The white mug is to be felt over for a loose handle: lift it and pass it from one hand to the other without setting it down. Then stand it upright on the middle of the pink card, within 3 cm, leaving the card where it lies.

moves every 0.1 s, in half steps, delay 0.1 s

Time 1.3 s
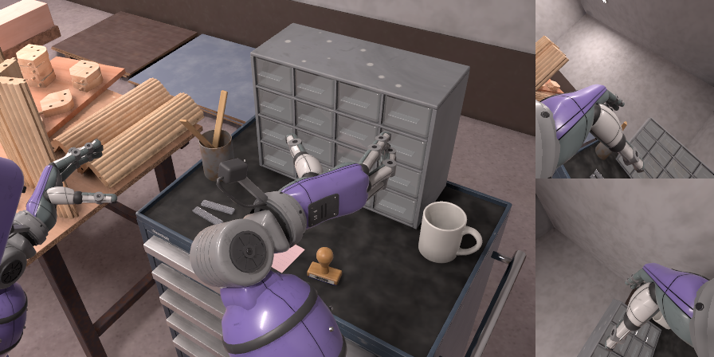C541 R513606386513507599599499487096t515488623i521606624m504606625r487607622e508663304 L415650430592502538536531412096t515512623i521394624m504394625r487393622e353721360

hold
R512504504490496497500t500506501i500494501m500494500r500494500 L519500503501504508500
R532510511476490495500t500511501i500489501m500488500r500488500 L549498508499510520500
R550520516462482492500t500511501i500488501m500488500r500488500 L577498514499514530500
R558532522454476488500t500512500i500488500m500488500r500488500 L596498517501518539500
R559542523453474485500t500512500i500489500m500488500r500488500 L598500518500520543500
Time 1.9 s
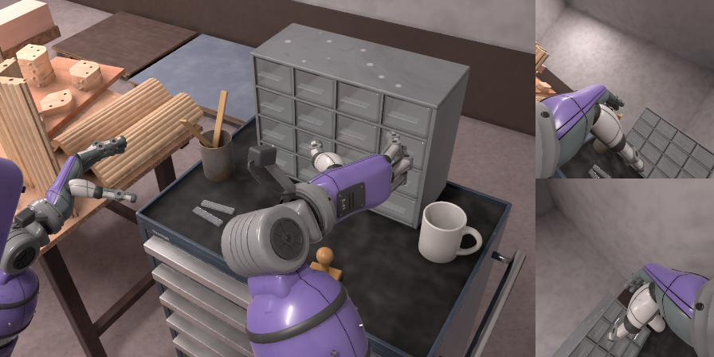C541 R520610388504527596600493498079t515499624i521593626m504594625r488594622e510660301 L427650431593518531523536410096t515512623i521394624m504394625r487393622e354717369

R556552525452474483500t500501500i500501500m500499500r500495500 L599500520499520546500
R554564532454472478500t500513500i500494500m500496500r500494500 L600500522497520546500
R554578538454472473500t500503500i500497500m500497500r500498500 L602500521495520545500
R555586545457474470500i500497500m500495500r500497500 L600500517494522543500
R553592550462474466500t500503500i500498500m500498500 L600498511496524543500
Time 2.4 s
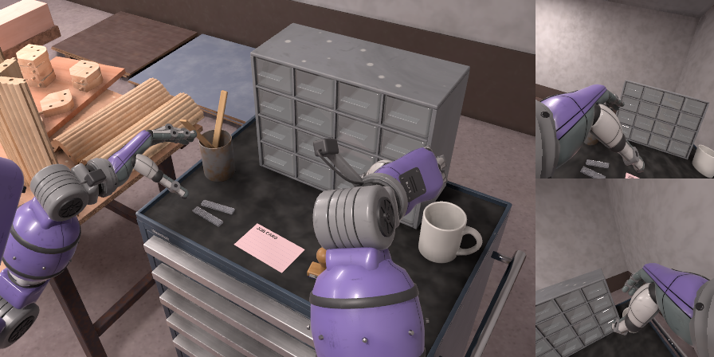C541 R533626395492562578595481525058t515512625i521584626m504586625r488584622e511656298 L451652435584551516494538408096t515512623i521394624m504394625r487393622e366698392

R552598554465474462500t501519498i500490499m500495499 L595496505497526540500
R555604555468474459500t500501500i500498500m500498500e490504528 L596496497499530539500
R553600556474474457500t500495500i500501500 L586496493500530537500
R552598554477476453500 L576496491503530533500
R548588548482480456500 L561498490505528528500e545430503
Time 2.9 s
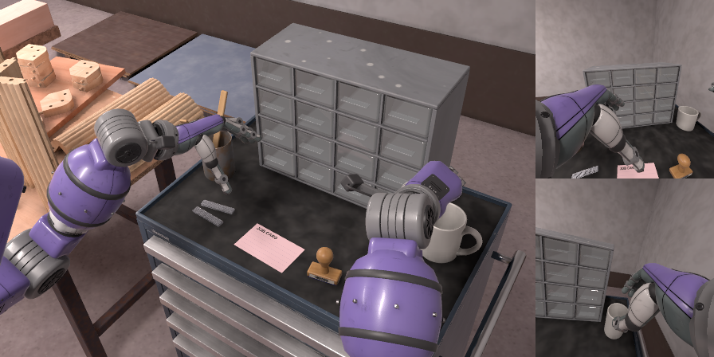C541 R548652408501585553575464555050t515516624i521581626m504582625r488583622e509656305 L475652435561579496458527413096t515512623i521394624m504394625r487393622e385675400

R540576540487482458500 L548500491507526523500e530434505
R533564532489486463500 L536498494508524519500e522446502
R528556525491488467500 L527498498509522516500e523456497
R519536516495492476500 L517498500506514510500
R509516507
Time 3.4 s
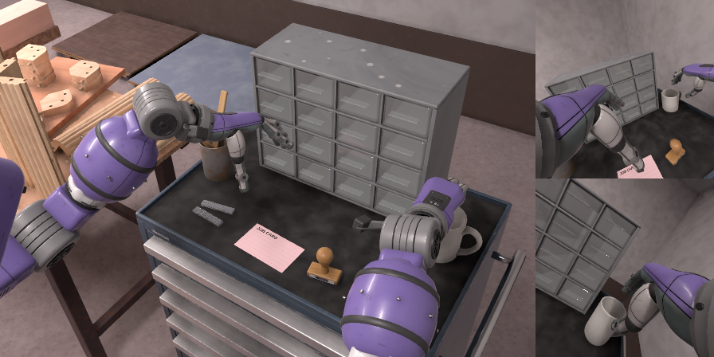C541 R560673418526586543548450572055t515512624i521582626m504582625r488583622e504659313 L487652433539591490433520429096t515512623i521394624m504394625r487393622e394659400

L502500499
R498500501
Rt500501500i500499500m500499500
R504516505500496500500t500505500i500495500m500495500r500495500
R508538510502490499500
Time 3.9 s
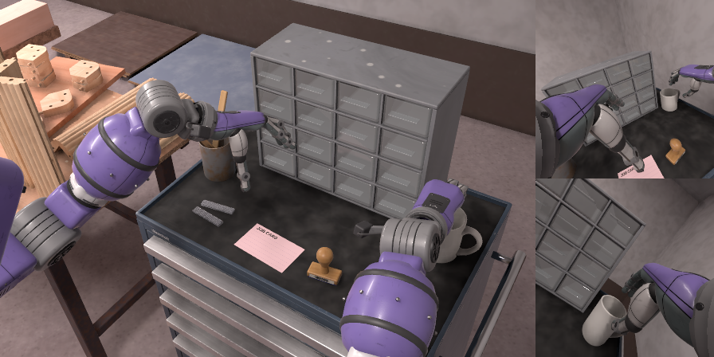C541 R561674418528586543546449572054t515512624i521581626m504581625r488583622e504660314 L488652433538592490432520429096t515512623i521394624m504394625r487393622e395657400

R510554513502490499500t500505500i500495500m500495500r500495500
R509558516500494500500t500504500i500495500m500495500r500495500
R509552516t500504500i500495500m500495500r500495500
R507540512t500504500i500494500m500495500r500495500
R505526507t500504500i500494500m500495500r500495500
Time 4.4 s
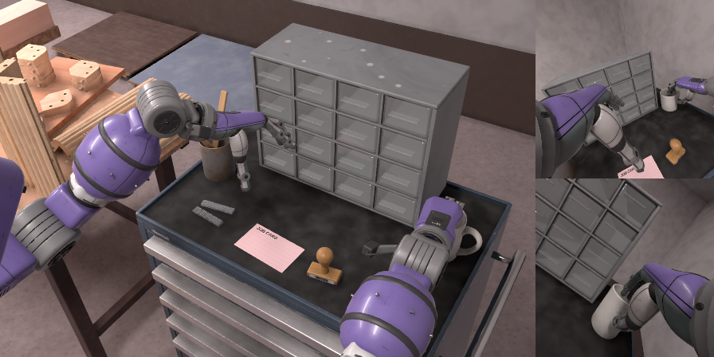C541 R563687422525586545542448575039t515519624i521573626m504573625r488574622e499662321 L488652433538592490432521429096t515512623i521394624m504394625r487393622e395657400

R501512502t500504500i500494500m500495500r500495500
R500504500t500504500i500494500m500495500r500495500
Rt500505500i500494500m500495500r500495500
Rt500505500i500494500m500495500r500495500
Rt500505500i500494500m500495500r500495500
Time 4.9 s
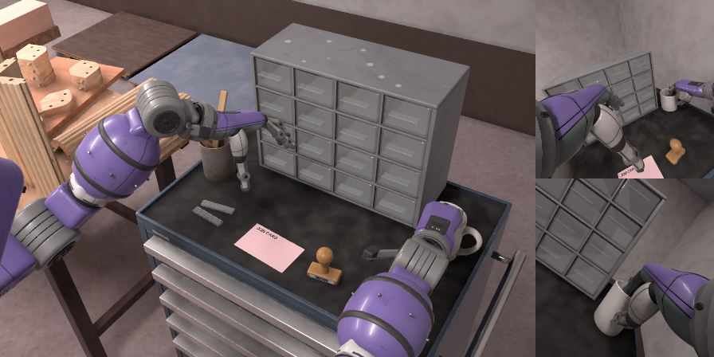C541 R564690422525586545542448574026t515524625i521564626m504566625r488567622e498662323 L488652433538592490432521429096t515512623i521394624m504394625r487393622e395657400

Rt499505500i500494500m500495500r500495500
Rt499505500i500494500m500495500r500494500
R500500500t500505500i500494500m500495500r500500499
Rt500505500i500499500m500495500
Rt500501500i500500499m500494500
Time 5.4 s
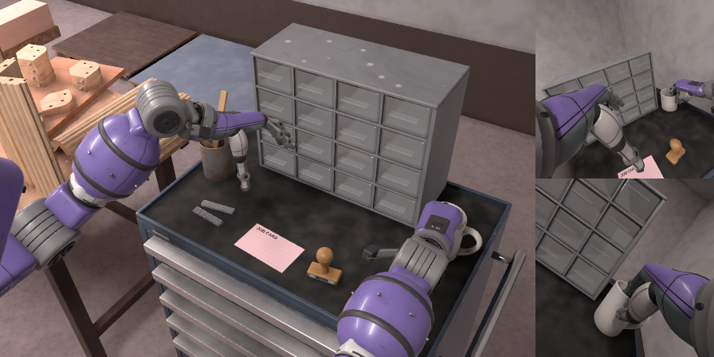C541 R564690422525586545542448574010t515532625i521556626m504558626r488561622e498662323 L488652433538592490432521429096t515512623i521394624m504394625r487393622e395657400

Rm500494500r500501500
Rt501510497i500491497m500498498
Rt503526490i499483494m500496496r500497499
Rt505538481i498477490m501492494r500495498
Rt505540479i498477489m501491495r500493498
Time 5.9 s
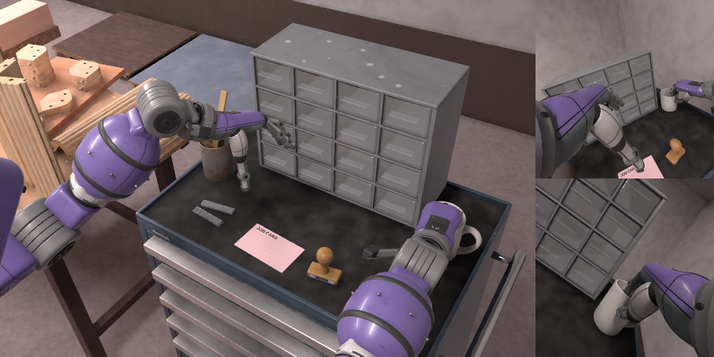C541 R564690422525586545542448575003t515535624i521554625m504552624r488564621e497662323 L488652433538592490432521429096t515512623i521394624m504394625r487393622e395657400

Rt505538479
hold
hold
Ri499478489r501496499
hold
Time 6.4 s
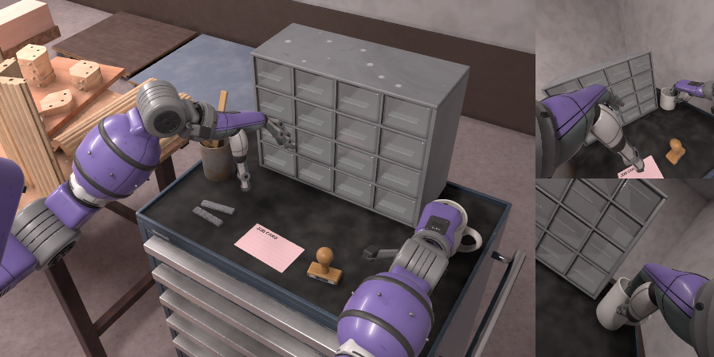C541 R564690422525586545542449575000t516538624i520553625m505551623r487560620e497662323 L488652433538592490432521429096t515512623i521394624m504394625r487393622e395657400

R501494502
hold
hold
Rt502534481m499491495r500496499
Ri498476488r500495499
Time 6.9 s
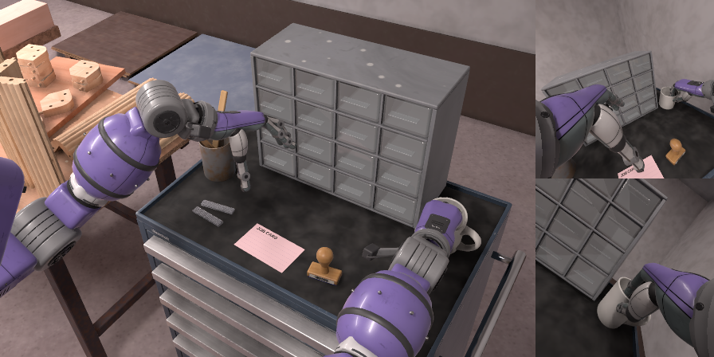C541 R564689423525586545542449575000t519540622i520553625m505551624r488560621e497661324 L488652433538592490432521429096t515512623i521394624m504394625r487393622e395657400

Rt499532482i498476487
hold
hold
R498484494500498500500t496531483i498475487r500496499 L503500501500502500500
R491464489 L505500502
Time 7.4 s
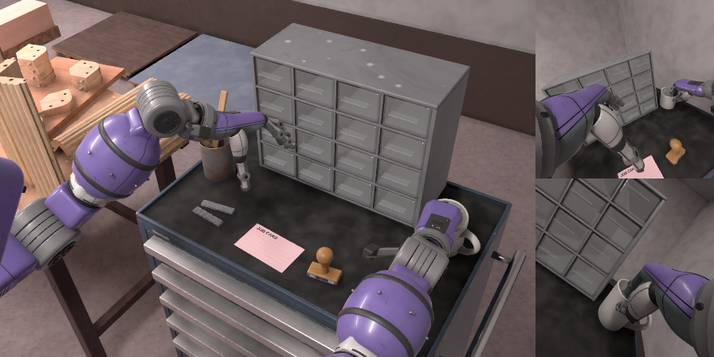C541 R564689423525586545542449575000t520541622i521554626m502551624r488558621e497661324 L488652434538592490432521429096t515512623i521394624m504394625r487393622e395657400

R476442479499494498500 L508498499500504500500
R457430470497486499500t495531483i499474486m502491494r501496498e542498433 L508498499
R442420463496478500500e540488434 L509498501499504498500
R431422463494474500500e531482444 L509500501
R418430473494468500500 L507500501500502500500
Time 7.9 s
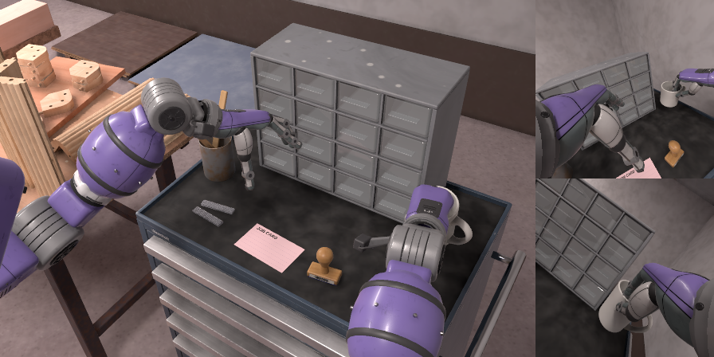C541 R553673416520587545533451581000t520541622i520554626m502550623r488556620e506661310 L490652434538592488430520432096t515512623i521394624m504394625r487393622e397656399

R405446485492464501500t493531483i499474486m503491495r500498499 L507500501502504499500
R394464500490462502500 L510500503
R391480514490460502500 L509500501500502500500
R395494523492462501500 L509500501500502500500
R397500529492464501500t492530483m500491495 L509500501500502500500
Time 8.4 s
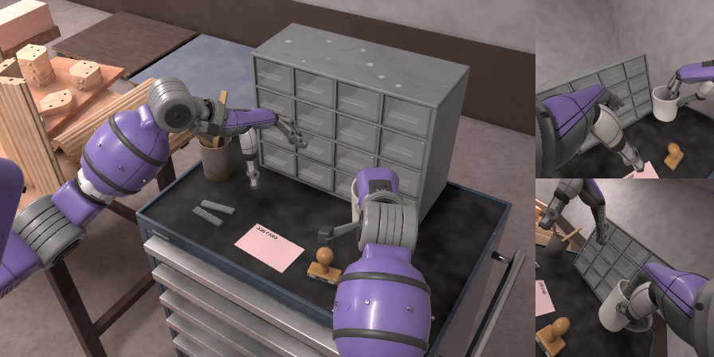C541 R527663415505591542505458591000t519541622i520554626m505551623r488557620e508658306 L492652434538592487428521433096t515512623i521394624m504394625r487393622e399654398

R405506528492468501500 L507500501500502500500
R417506525494472500500e483494533 L507498501
R428504521496474500500t491530483m502490494r501496499e484494530 L507498501
R440502518496478500500e485494526 L508498499
R458502513496486502500
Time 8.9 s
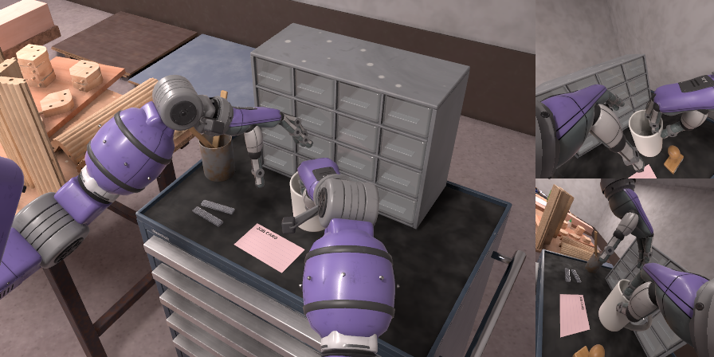C541 R506665421496593536482464592000t519541622i520554626m504551624r488557620e504657315 L494652434538592487427521434096t515512623i521394624m504394625r487393622e400652397

R483498505m498492495r500495498
L500500500
R502498499502500499500
R500498500m501490494
hold
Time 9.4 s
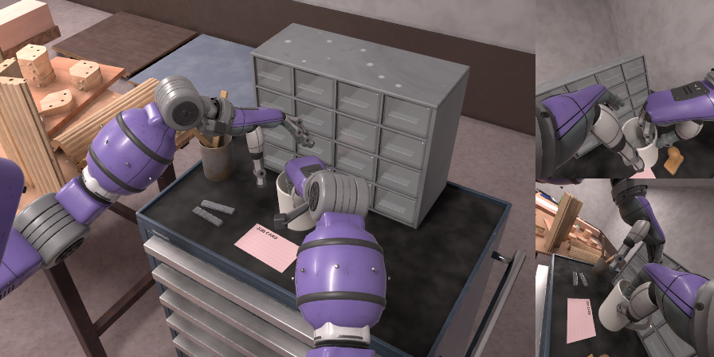C541 R500665423493594534477465591000t518541622i520554626m503551624r488557621e502657317 L495652434538592487428521434096t515512623i521394624m504394625r487393622e401652397

L507514497
L517536493502500499500
L524552490504500498500
L524554490506500498500
L522550491
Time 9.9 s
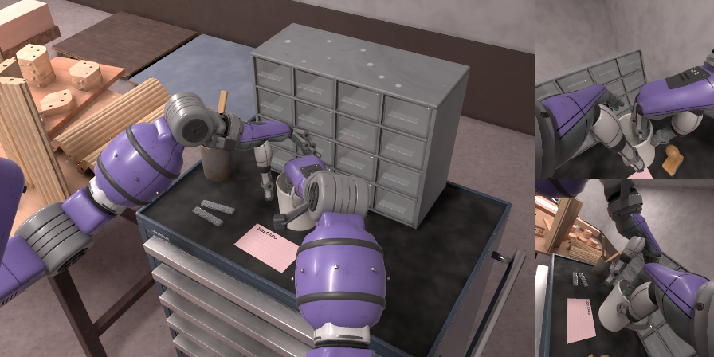C541 R500665423493594534477465591000t518541622i520554626m503551624r488557621e502657317 L499660433539592489428523435096t515512623i521394624m504394625r487393622e402656396

L519540492504500498500
L513526495
hold
hold
Lm500501500r500501500
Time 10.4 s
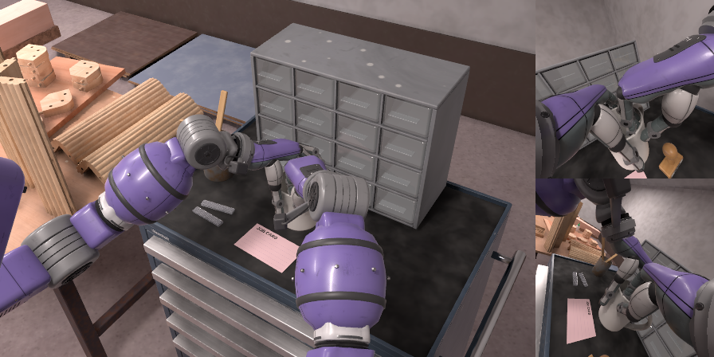C541 R500665423493594534477465591000t518541622i520554626m503551624r488557621e502657317 L502667432539591491428525435096t515512623i521394624m504394625r487393622e403662394

Lt500496501i500505501m500505500r500505500
hold
Lt500496501i500505501m500505500r500505500
Lt500493500i500506500m500505500r500505500
Lt500494500m500505500r500505500
Lt500495500i500504500m500505500r500505500
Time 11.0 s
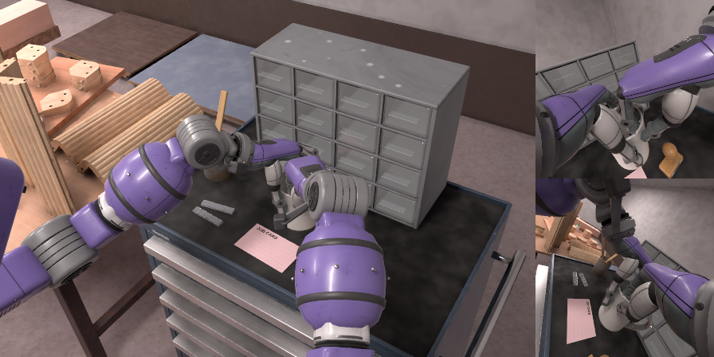C541 R500665423493594534477465591000t518541622i520554626m503551624r488557621e502657317 L502667432539591491428525435087t515504624i521403626m504401625r488401622e403662394

Lt500495500i500505500m500505500r500505500
Lt500499500i500505500m500505500r500505500
Li500504500m500505500r500505500
L500500500i500505500m500505500r500505500
Li500505500m500505500r500505500
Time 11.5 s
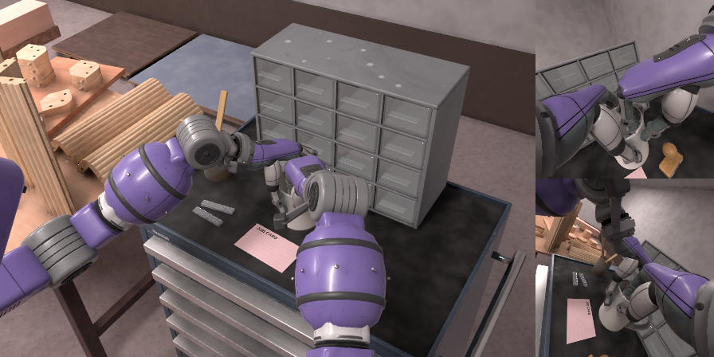C541 R500665423493594534477465591000t518541622i520554626m503551623r488557621e502657317 L502667432539591491428525435078t516502624i521409625m504409625r488409622e403662394

Li500499500m500505500r500505500
Lt499497500i500501500m499500500r500505500
Lt500479501i500510500m500504500
Lt501462498i500520499m500509499
Lt502453494i499525498m501514498
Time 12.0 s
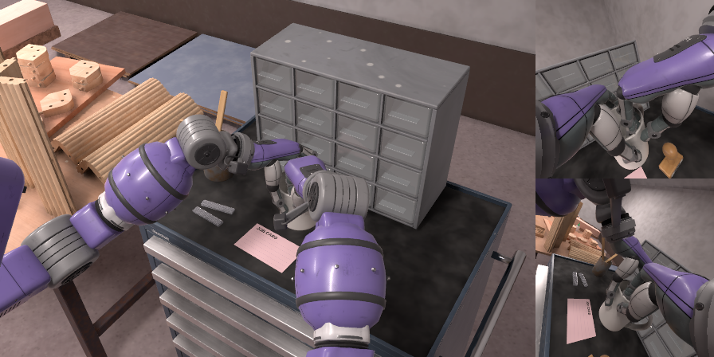C541 R500665423493594534477465591000t518541622i520554626m503551623r488557621e502657317 L502667432539591491428524435073t516500624i521413625m504411625r488416622e403662394

Lr500501500
Lt502454493i499526497m501515498r500507500
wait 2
R498502501t494522490i499481491m502492496r501496498 L497502499
Rt498507498i500494498m501498499r500499500 L496504500
R496504500t499500500i499501500m500501500r500501500 L496504500
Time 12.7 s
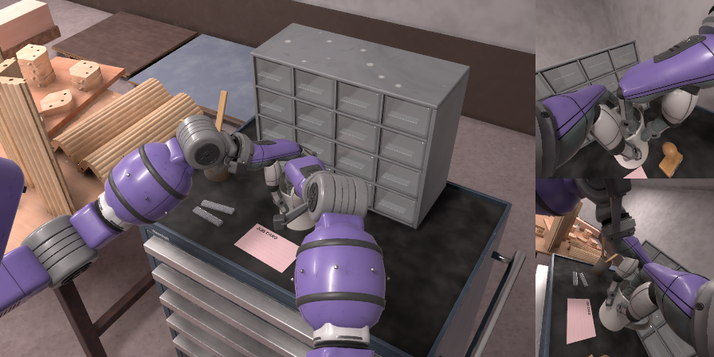C541 R500666423493594534477465591000t518540623i521554626m503551623r488557620e502657317 L502667432539592491428524435071t516499625i521414625m504412625r487418622e403662394

R494502500t498500499i498502500m499502500r499502500 L496502502
R496504500t499499500i499502500m499502500r500502500 L496502502
R496500500t499498500i500502500m499502500r500503500 L496502500
R500482494t498494500i500507499m499508500r500506500
R503458486t497486500i501513499m500513501r500508500
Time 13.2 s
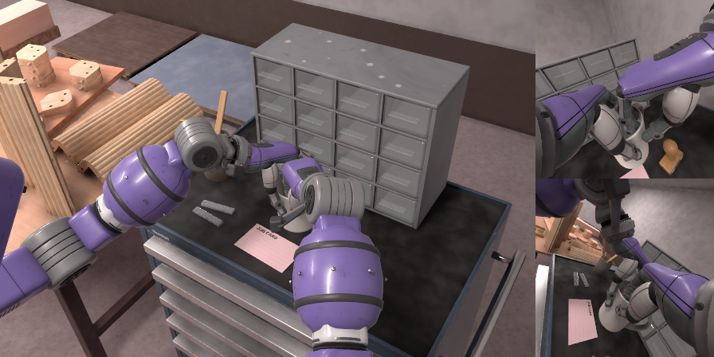C541 R499666423493594534477465591004t518537623i520557626m503554624r488560621e502658317 L501669432539591491428524435071t516499625i521414625m504413625r487418622e402663395

R507438475t497485501i501514500m500513501r500513501
R510432466t498490501m500511501r500507501 L496500500
R520442449m501507501r500505501 L480514504498500501500
R529462434r500501500 L463532509496498502500
R532482431 L451546511496496502500
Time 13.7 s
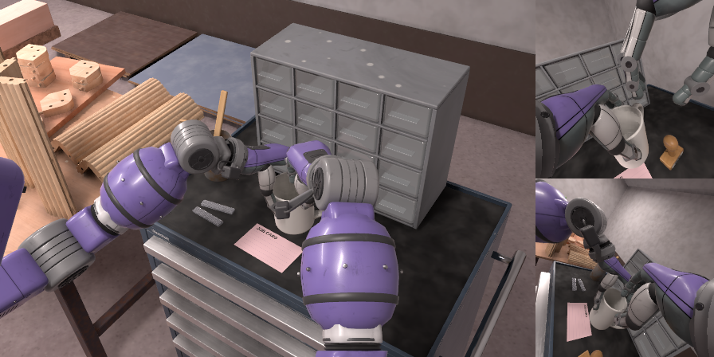C541 R502652415493594535477465591034t515522624i521572626m503570625r487572622e505652313 L499670432539592490428524435071t516499625i521414625m504413625r487418622e400665395

R527490439 L448550510496496502500
R517496463 L453548511496498502500t501454492r501506499
R507498486 L460544508496498502500e459530506
L478540505e473522502
L490536502
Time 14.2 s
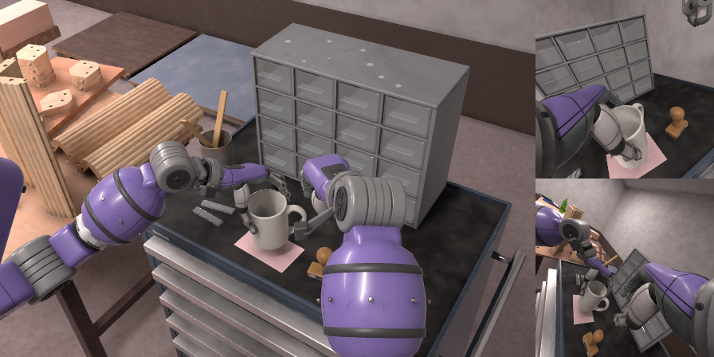C541 R507649402493594535477465591035t515522624i521572626m503572626r487573622e510653303 L486684435538592489430521432071t516499625i521414625m504413625r488418622e388677398

L497522499
hold
hold
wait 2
R499502498
R499504498 L500496500
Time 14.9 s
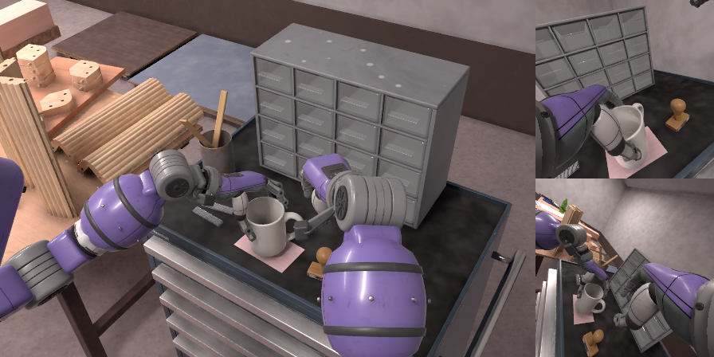C541 R507649403493594534477465591035t515522624i521572626m503572626r487573622e510652304 L485688435538592488430520432071t516499624i521414625m504413625r488418622e386679398

hold
hold
hold
L500500500498500501500
L500504500
L500508500497500503500
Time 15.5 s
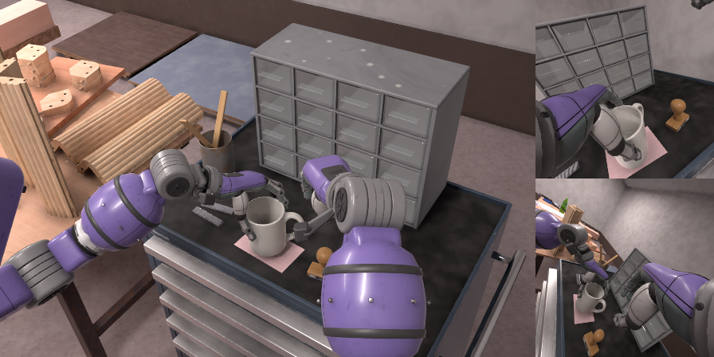C541 R507650402493594534477465591035t515522624i521572626m503572626r487573622e510653303 L486688435538592488429520432071t516499624i521414625m504413625r488418622e387679398

L497510499497500503500
L499508498497500503500
L498510501
L500510500
L500514500
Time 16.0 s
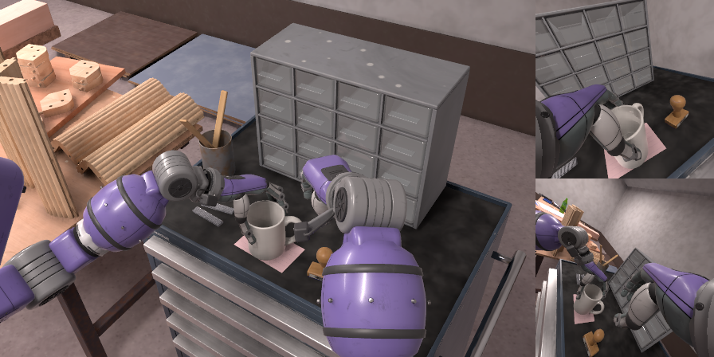C541 R507650402493594534477465591035t515522624i521572626m503572626r487573622e510653303 L485691435536592486429517432071t516499624i521414625m504413625r488418622e387679397

L500500500
hold
hold
hold
hold
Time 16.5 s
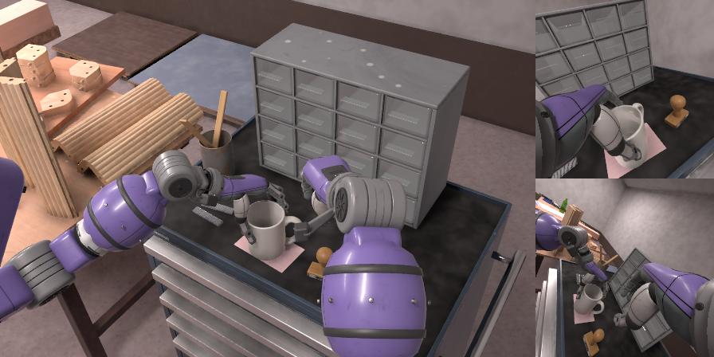C541 R507650402493594534477465591035t515522624i521572626m503572626r487573622e510653303 L485691435535592486429517431071t516499624i521414625m504413625r488418621e387679397

hold
Lt500467498i499517499m500510499r500504500
Lt500490501i500505500m500503500r500501500
Lt500501500i500499500m500499500r500499500
Lt500501500m500498500r500498500
Lt500501500i500498500m500498500r500498500
Lt500501500i500498500m500498500r500497500
Lt500505500i500492500m500493500r500492500
Lt500509499i500484499m500488500r500486500
Lt500509499i499487500m500485500r500480500
Lm500490500
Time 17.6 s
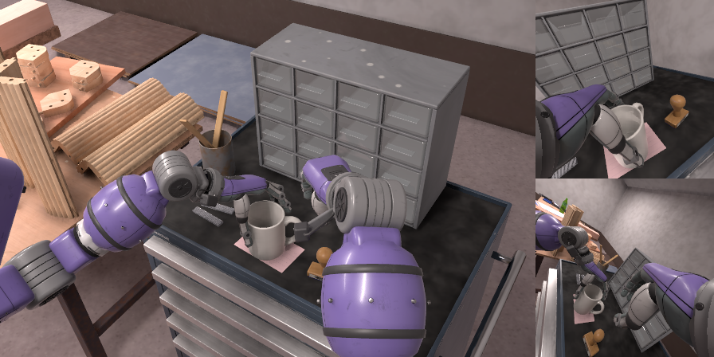C541 R507650402493594534477465591035t515522624i521572626m503572626r487573622e510653303 L485691435535592486429517431090t516508624i522403625m504404626r488408622e387679397

Li500498500
Lt499500500
L498496501
L491478504
L483458507
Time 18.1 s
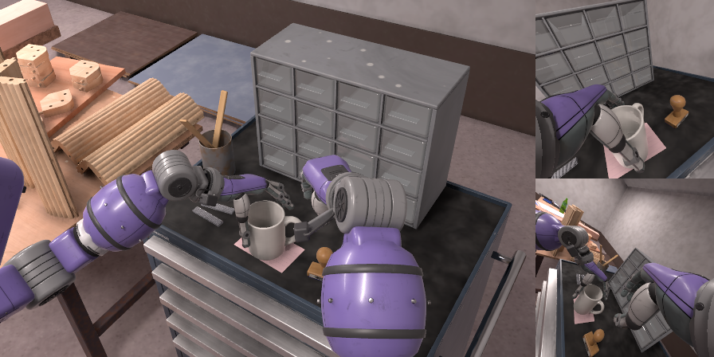C541 R507650402493594534477465591035t515522624i521572626m503572626r487573622e510653303 L485690435535592486429516432096t515513623i521395624m504394626r488393622e387679397

L475440508
L464430508
L445436497
L427452485
L419466477
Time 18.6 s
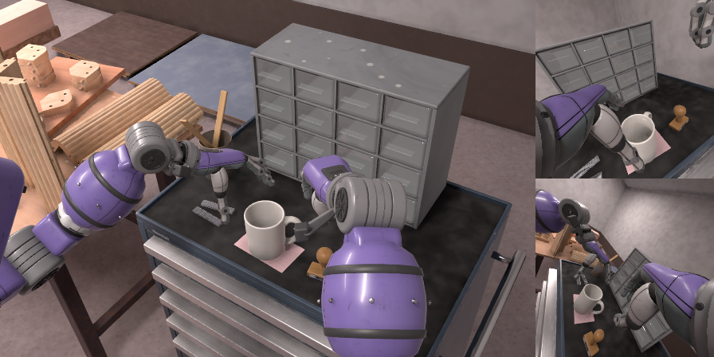C541 R507650402493594534477465591035t515522624i521572626m503572626r487573622e510653303 L475674436536592486429517431096t515512623i521395624m504394626r488393622e383674401

L418472475
L429480475
L440482479
L465490488
L490498496
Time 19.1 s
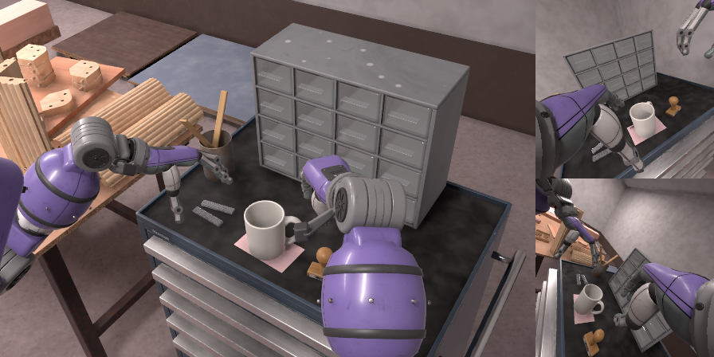C541 R507650402493594534477465591035t515522624i521572626m503572626r487573622e510653303 L456668430536592486429517431096t515512623i521395624m504394626r488393622e368677404

hold
hold
hold
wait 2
L500502500
hold
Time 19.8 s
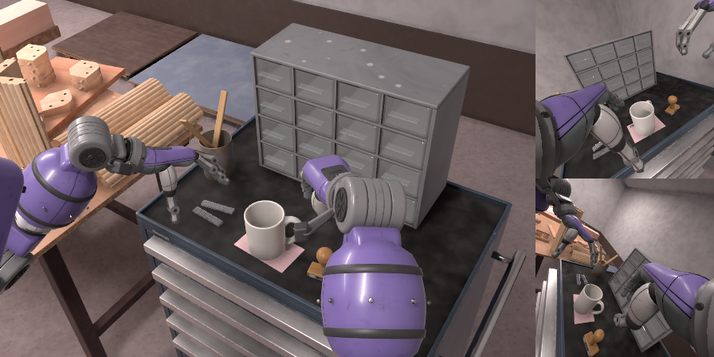C541 R507650402493594534477465591035t515522624i521572626m503572626r487573622e510653303 L455668430535592486429517431096t515512623i521395624m504394626r488393622e367677404

hold
hold
hold
hold
hold
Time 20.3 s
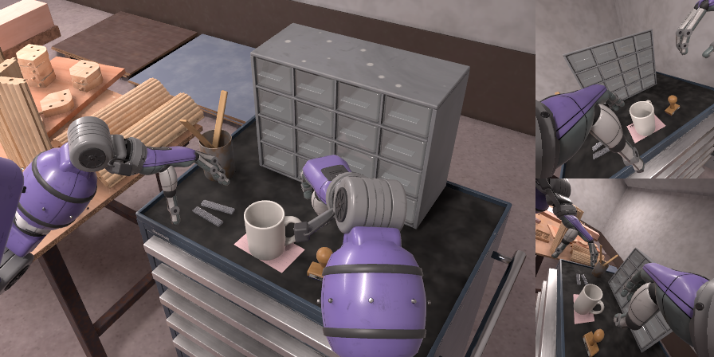C541 R507650402493594534477465591035t515522624i521572626m503572626r487573622e510653303 L455668430535592486429517431096t515512623i521395624m504394626r488393622e367677404

hold
hold
hold
hold
hold
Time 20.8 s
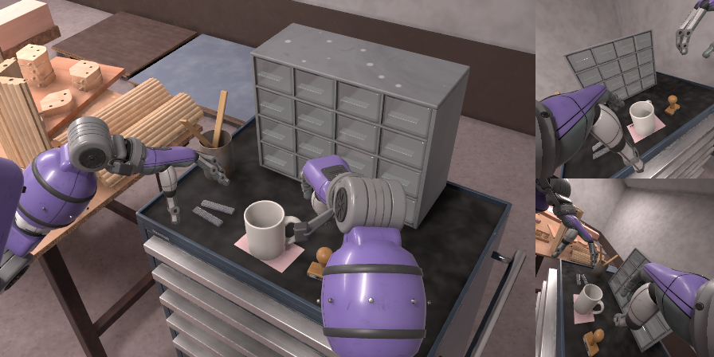C541 R507650402493594534477465591035t515522624i521572626m503572626r487573622e510653303 L455668430535592486429517431096t515512623i521395624m504394626r488393622e367677404

done
